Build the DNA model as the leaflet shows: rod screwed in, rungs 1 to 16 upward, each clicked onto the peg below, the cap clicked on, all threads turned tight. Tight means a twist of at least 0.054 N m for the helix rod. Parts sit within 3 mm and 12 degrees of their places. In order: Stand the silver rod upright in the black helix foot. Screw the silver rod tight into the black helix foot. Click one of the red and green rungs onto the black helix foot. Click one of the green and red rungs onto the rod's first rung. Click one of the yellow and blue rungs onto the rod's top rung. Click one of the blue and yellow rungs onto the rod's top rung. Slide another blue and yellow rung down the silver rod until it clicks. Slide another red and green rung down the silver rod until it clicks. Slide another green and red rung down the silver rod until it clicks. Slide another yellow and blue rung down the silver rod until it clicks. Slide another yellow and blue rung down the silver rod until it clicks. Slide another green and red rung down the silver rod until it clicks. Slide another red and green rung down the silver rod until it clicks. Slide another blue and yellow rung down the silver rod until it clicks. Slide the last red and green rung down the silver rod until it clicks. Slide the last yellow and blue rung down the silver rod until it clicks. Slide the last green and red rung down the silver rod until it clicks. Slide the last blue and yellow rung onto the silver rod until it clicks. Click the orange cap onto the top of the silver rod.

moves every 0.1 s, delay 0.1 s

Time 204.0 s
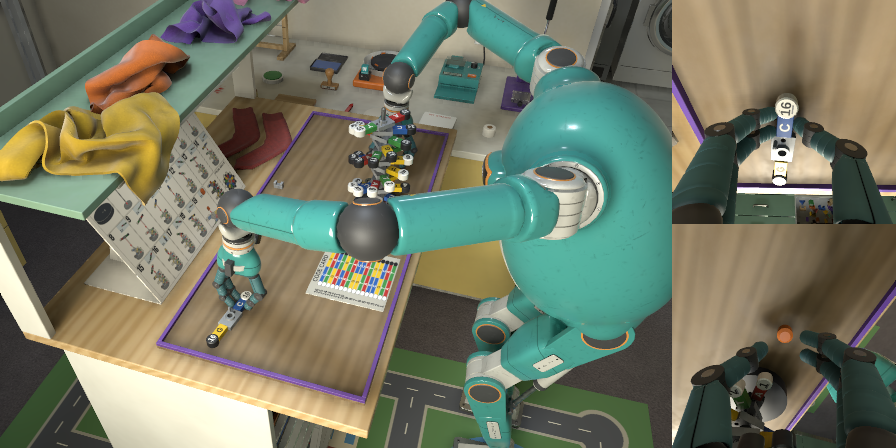C542 R536718555500600500599500515035t500474646i512525647m488525647e579641612 L450729446493600495591504459017t500518646i512485647m488485646e510644407

Lt500495498i500504499m500502499
L499501500t500486494i500510496m500508496
L499498500t500477489i500516493m500514493
L500492501t500476488i500517492m500516493
L503481503500497501500
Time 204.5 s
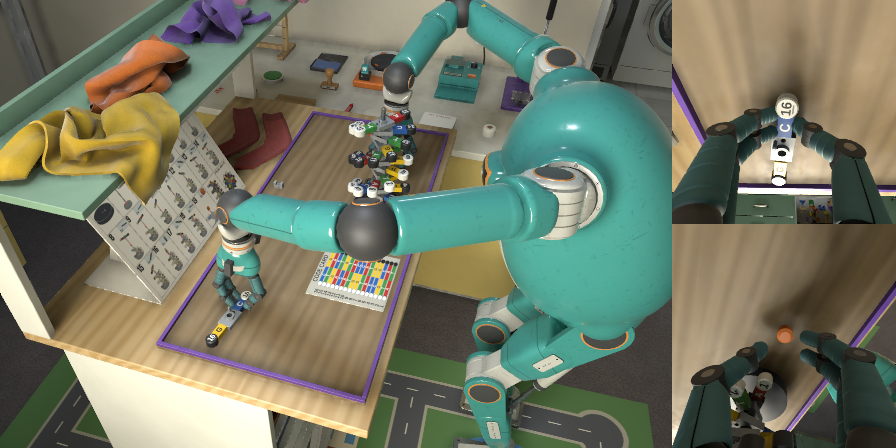C542 R535718555501600500599499515035t500474646i512525647m488525647e579641612 L450729447493600495591504459013t500516645i512487646m488486646e510644407

L506473505500492501500t500478489i500517493m500517493
L513468511499482500500
L521465518498471500500e503475506
L526462523497465500500
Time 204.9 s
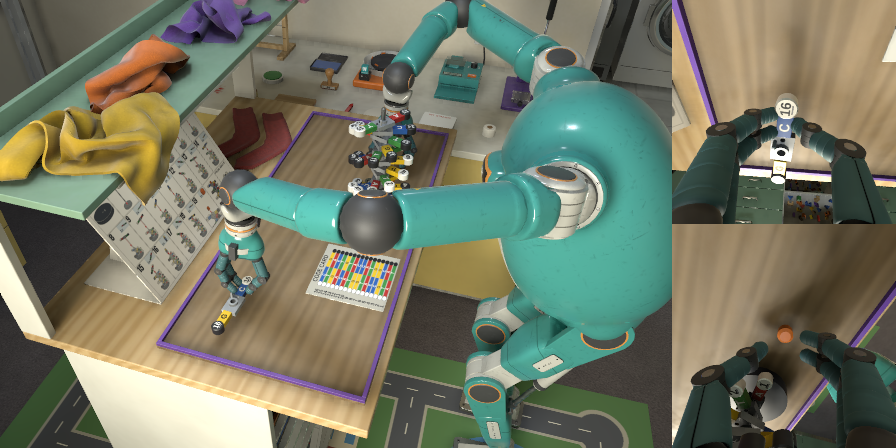C542 R535718555500600500599499515035t500474646i512525647m488525647e579641612 L453718449493600493596505473012t500516645i512487646m488486646e511638406

R500500500 L528460525497461499500
L529460525497459499500
L530461525498459499500
L530462525498459498500e505478513
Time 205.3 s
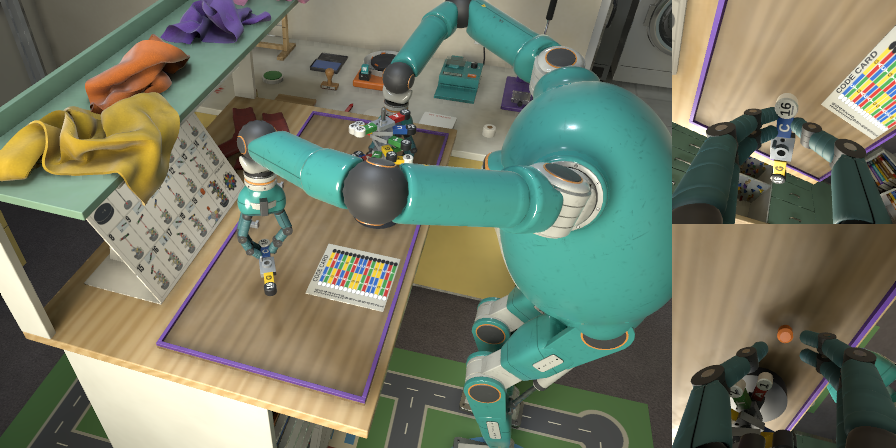C542 R535718555501600500599499515035t500474646i512525647m488525647e579641612 L463703458499599487598504522012t500516645i512487646m488486646e512628411

L530463524498460498500e505478514
L531463524498459498500e506479512
L531463523499459498500e506481509
L530463523499460497500e508481507
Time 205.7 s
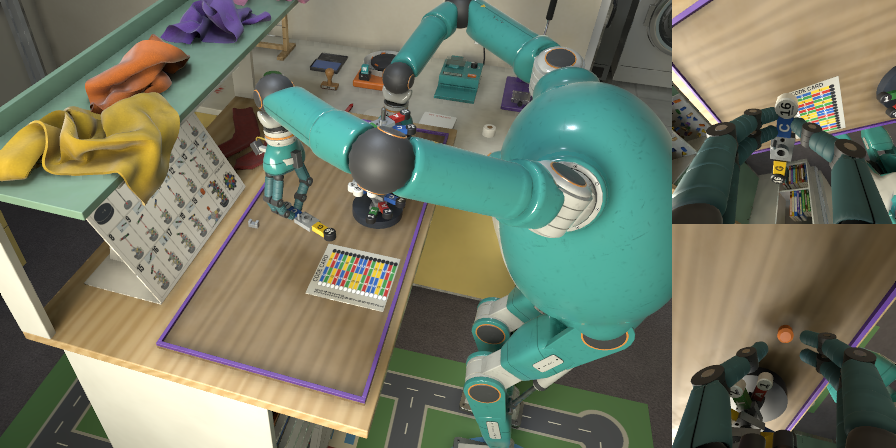C542 R535718555501600500599499515035t500474646i512525647m488525647e579641612 L479684471511599487561504579012t500516645i512487646m488486646e515618416

L530462524500460497500e510479506
L531463524500459497500e511480503
L531464523500459497500e512480501
L531468523500459498500e513480500
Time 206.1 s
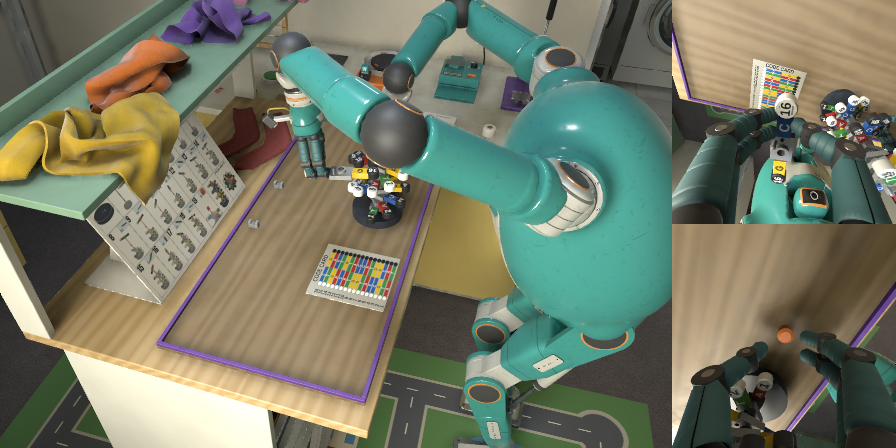C542 R535718555501600500599499515035t500474646i512525647m488525647e579641612 L492667481520598496504503600012t500516645i512487646m488486646e519609419

L530474525501459498500e514480499
L529482528501459497500e513483500
L529489530501460498500
L529495531501460498500e507491502
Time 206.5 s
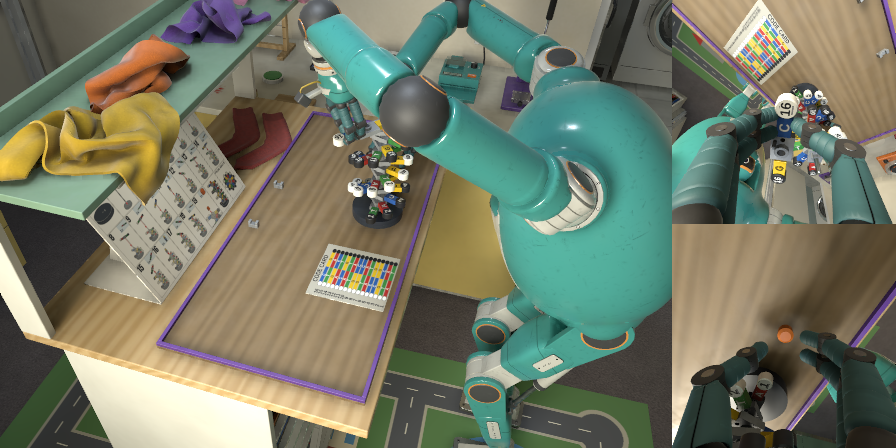C542 R535718555500600500599499515035t500474646i512525647m488525647e579641612 L506655493522597511445503584012t500516645i512487646m488486646e525600419

L528496530502461499500e503496501
L523500526502468499500e501498503
L518503522502477499500e498500506
L511504515501487499500e497502506
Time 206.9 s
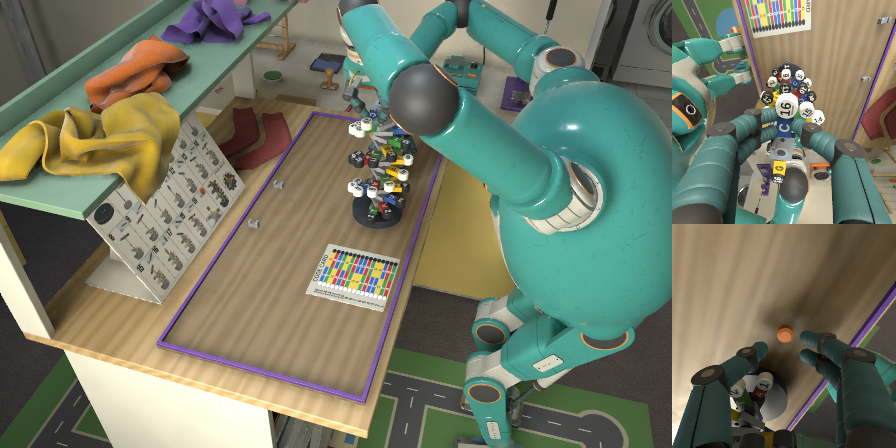C542 R535718555500600500599499515035t500474646i512525647m488525647e579641612 L518653506515596522410504542012t500516645i512487646m488486646e527597420

L504505508e498501505
hold
L500500501
hold
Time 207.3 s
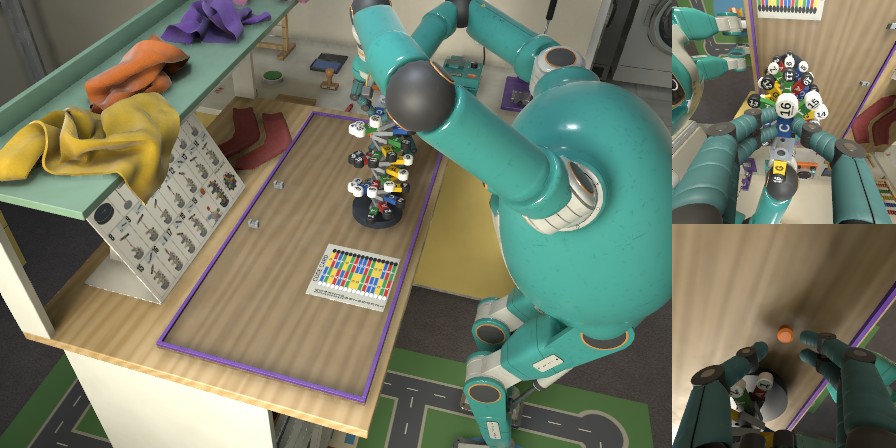C542 R535718555501600500599499515035t500474646i512525647m488525647e579641612 L521655511513596525405505532012t500516645i512487646m488486646e527598422

hold
L499505500501500497500
L498509501501500494500
L499507503499500496500
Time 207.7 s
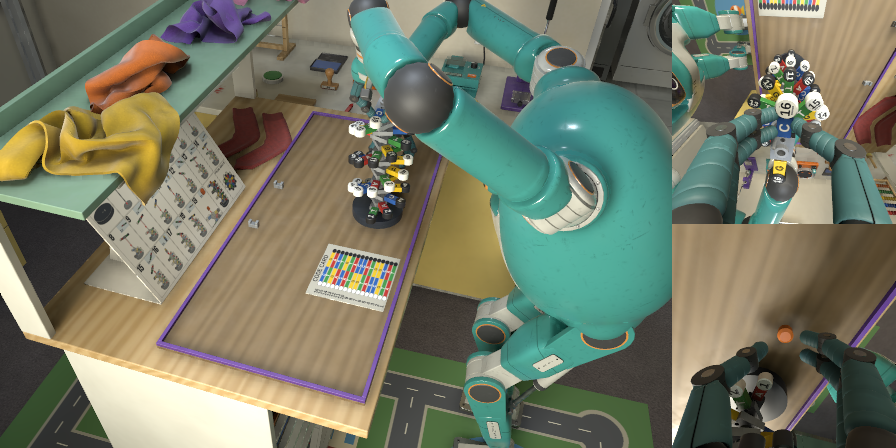C542 R535718555500600500599500515035t500474646i512525647m488525647e579641612 L521657511516595525406507532012t500516645i512487646m488486646e526598422

L501502505496500500500
L502499505492500503500
L501499503489500504500t500479490m500518492
L500502501490500503500
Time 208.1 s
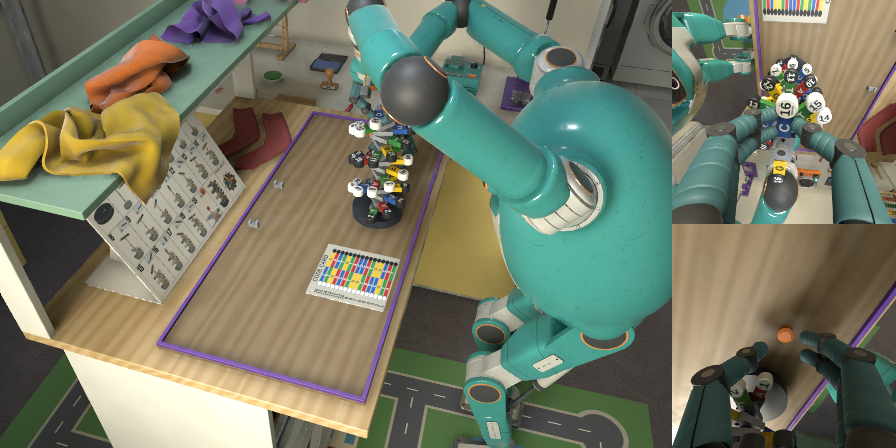C542 R535718555500600500599499515035t500474646i512525647m488525647e579641612 L521658512517597519406510532012t500516645i512487646m488486646e525598427

L500504500493500502500
L500503500
hold
L500500500500500501500
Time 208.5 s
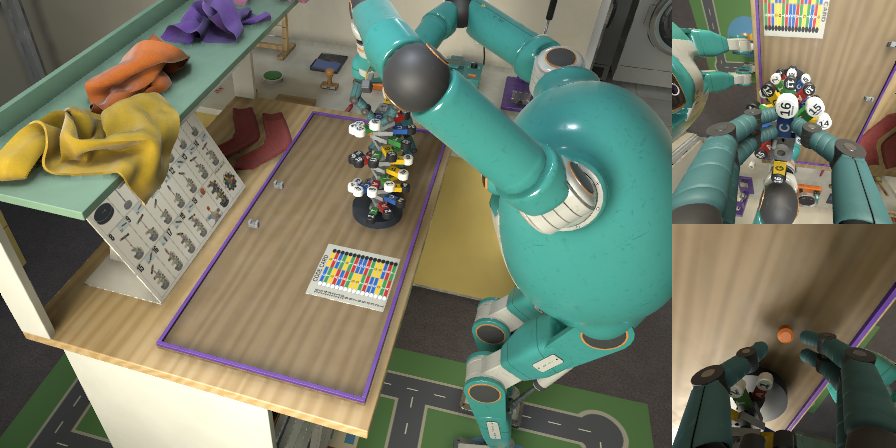C542 R535718555501600500599499515035t500474646i512525647m488525647e579641612 L521659512513599509405510531012t500516645i512487646m488486646e526597433

hold
L500500500
L500502499
L500504499
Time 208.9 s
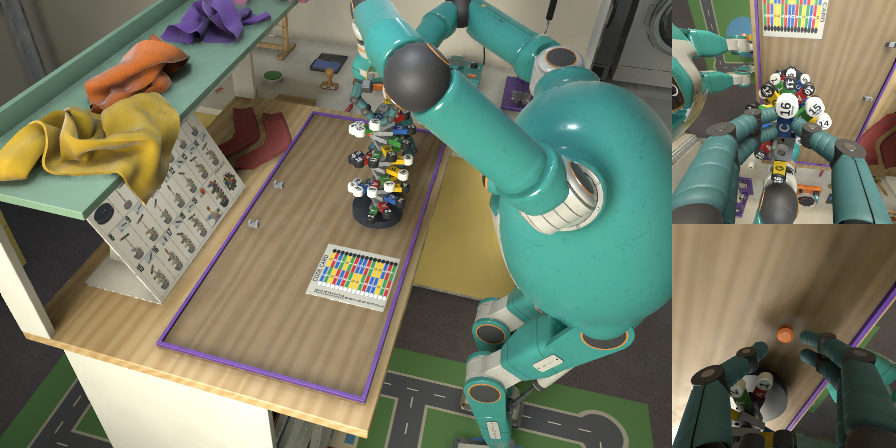C542 R535718555500600500599499515035t500474646i512525647m488525647e579641612 L521659512512599509405509531012t500516645i512487646m488486646e526596433

L499506499
L499507500t500484493i500513494m500514494
L500506500t500494498i500505498m500505498
L500505499t500501500i500499500m500499500
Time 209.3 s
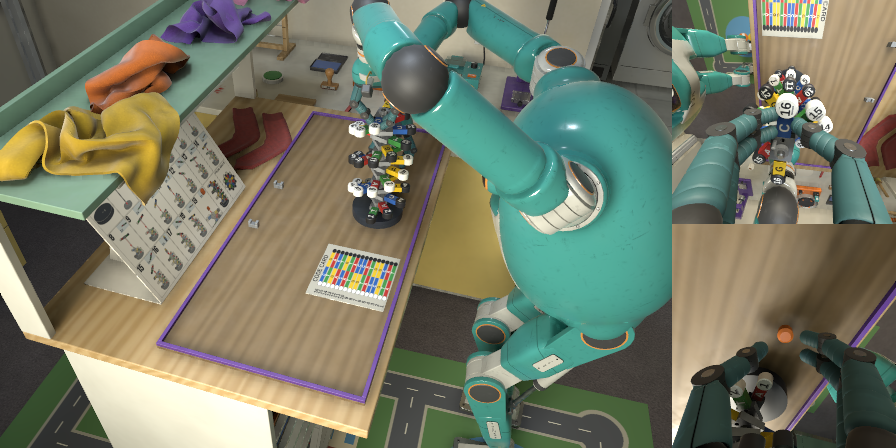C542 R535718555500600500599499515035t500474646i512525647m488525647e579641612 L521661512512599509405509531012t500516645i512487646m488486646e526597433

Lt500502500i500498500m500498500
Lt500503500i500497500m500497500
Lt500504500i500496500m500496500
Lt500505500i500493500m500495500
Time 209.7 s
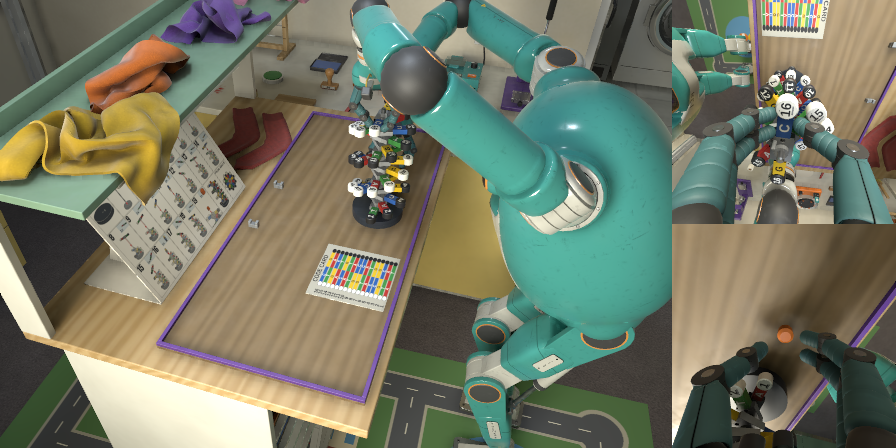C542 R535718555500600500599499515035t500474646i512525647m488525647e579641612 L521662512512599509405509530019t500519645i512484646m488483646e525598433

hold
Lm500497500
R500508500 L500494501
R500519500 L501486501
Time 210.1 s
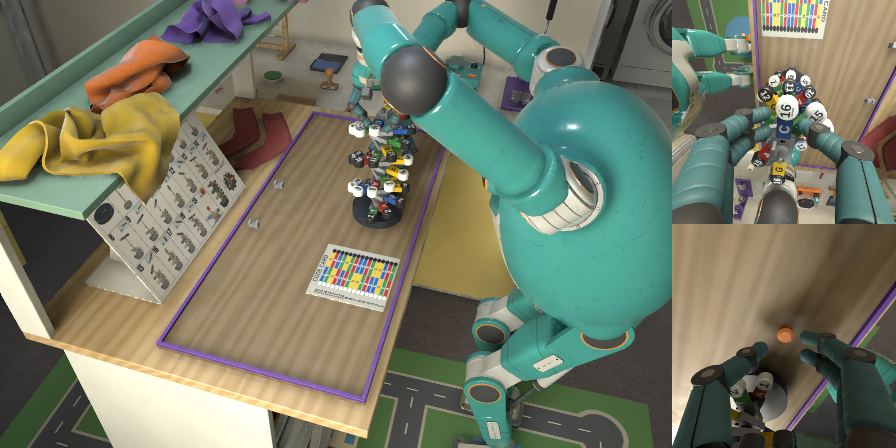C542 R535718555500600500599499515035t500474646i512525647m488525647e579641612 L521662512512599509405509531028t500523645i512478646m488479646e525598433

R500521500 L510486506506502501500
R500517500t500502500i500498500m500498500 L521493513513505504500
R500512500t500505500i500495500m500495500 L519502512512504504500
R500507500t500505500i500495500 L509508506
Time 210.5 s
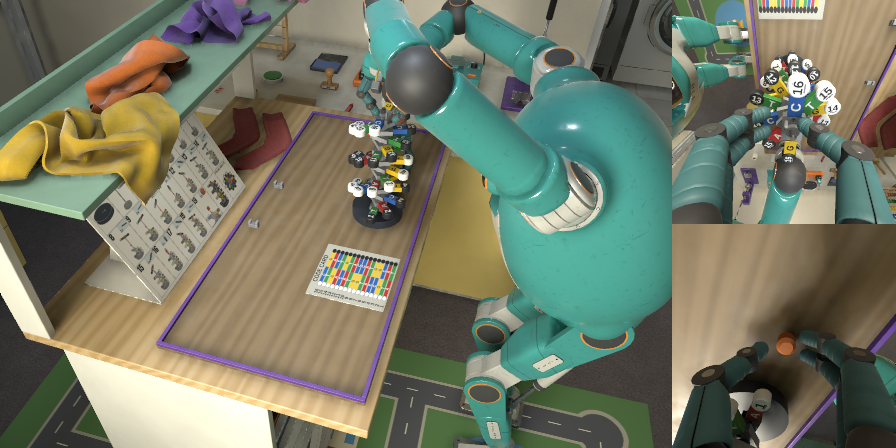C542 R535726555501600500599499515034t500474646i512525647m488525647e577645612 L525658515510598518406504534029t500524645i512477646m488478646e527596430

R500504500t500505500i500495500m500495500 L502513502e499501501
Rt500505500i500495500m500495500 L501515502e499501503
Rt500505500i500495500m500495500 L502514501
Rt500505500i500495500m500495500 Lt500502502
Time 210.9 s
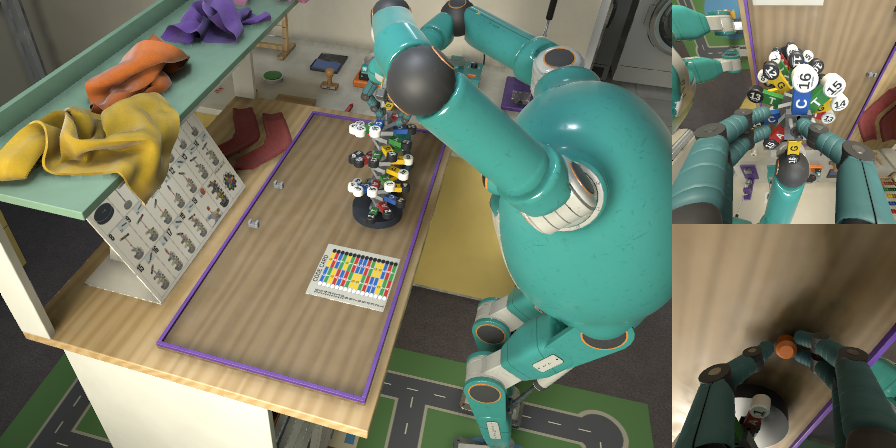C542 R535728554501600500599499515020t500481646i512518647m488518647e577646612 L528661517508597523406499535027t500522644i512477646m488478646e527596429

Rt500505500i500495500m500495500
Rt500500499i500499500m500495500 Lt500503503
Rt500507497i500495498m500495498
Rt500516493i500488495m500489495 L501503499t500504503
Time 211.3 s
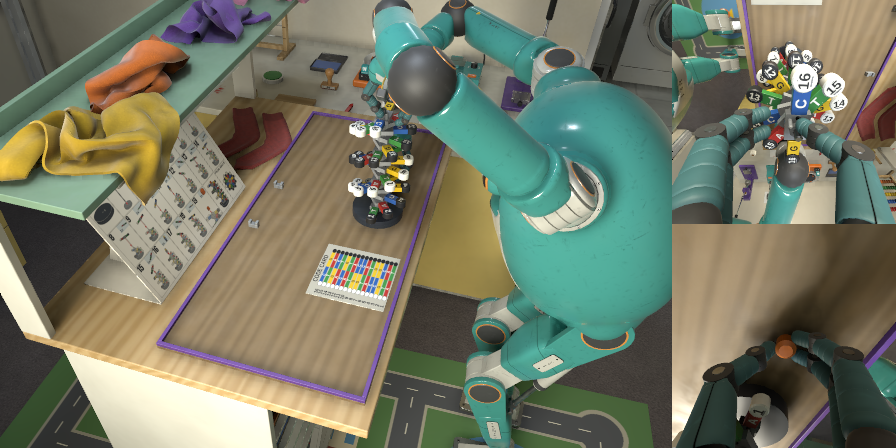C542 R536728554501600500599499515016t500483646i512516647m488515647e577646612 L528661517507597524406498535027t500521644i512477646m488478646e527595429

Rt500521491i500485494m500486494 L501492499t500505503
Rt500517493i500488495m500489495 L500493500
Ri500488495m500488495 L500501500t500501500
Ri500487495m500487495 L501511500t500498499
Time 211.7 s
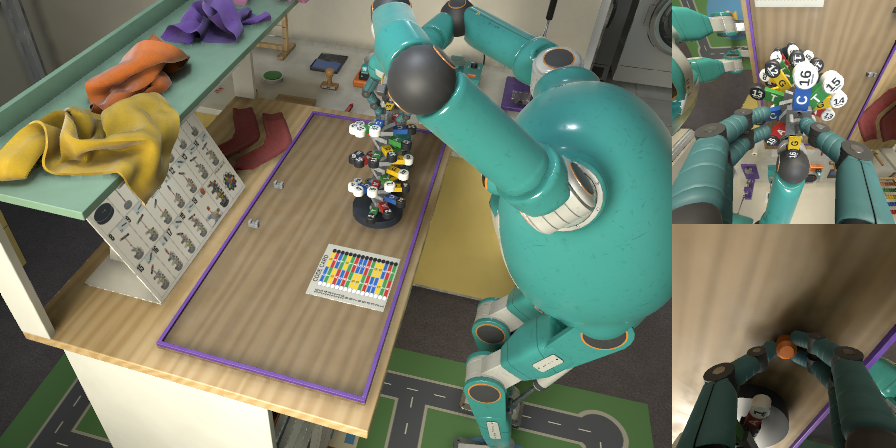C542 R535728555500600500599499515012t500485645i512515646m488515646e577646612 L528659517509597522406500535032t500526647i512477646m488478646e528595429

Rt500517493 L501515501
Rt500517492 L502515501
Rt500518492i500486495m500486495 Lt500499500
Ri500486494m500486494
